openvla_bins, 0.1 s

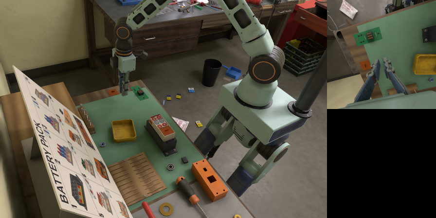R -172 -82 1152, -11 74 66, 50 62 -61, 13. Base. Camera 795, 11 -74 -67

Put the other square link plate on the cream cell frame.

119 122 139 128 128 128 24 128 128 128
